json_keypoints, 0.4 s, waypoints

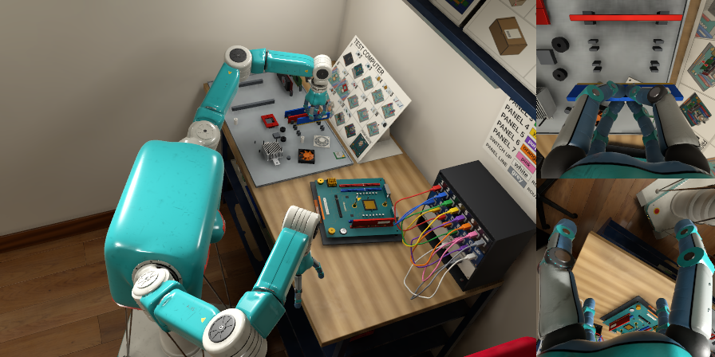R 367 -176 242, 0 -1 -100, -24 97 -1, 126, tips 0 -73 123, 72 0 123, 0 72 123, -72 0 123. L 410 621 99, -1 1 -100, 33 94 1, 6, tips 0 8 123, 9 0 122, 0 -11 122, -11 0 122. Base. Camera 312 -854 1326, -2 68 -73, 99 9 5
{"right": {"points": [366.8, -175.6, 361.7, 384.2, -247.3, 242.2, 349.5, -105.4, 241.3], "thumb": [0.0, -72.6, 123.2], "index": [72.4, 0.0, 123.3], "middle": [0.0, 72.4, 123.3], "ring": [-72.4, 0.0, 123.3]}, "left": {"points": [411.2, 619.9, 219.0, 414.4, 633.4, 99.0, 405.8, 608.6, 98.9], "thumb": [0.0, 8.3, 122.7], "index": [8.9, 0.0, 121.9], "middle": [0.0, -11.3, 122.0], "ring": [-11.2, 0.0, 122.4]}, "base": [0.0, 0.0, 0.000]}

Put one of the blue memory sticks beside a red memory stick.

{"right": {"points": [367.1, -175.9, 361.5, 384.5, -247.5, 241.9, 349.8, -105.6, 241.1], "ring": [-72.3, 0.0, 123.3]}, "left": {"points": [475.2, 488.2, 247.3, 478.5, 498.4, 127.4, 470.4, 480.1, 127.3], "thumb": [0.0, -8.9, 112.1], "index": [-13.0, 0.0, 107.0], "middle": [0.0, 11.9, 106.8], "ring": [13.2, 0.0, 105.9]}, "base": [-0.2, 0.0, 0.000]}
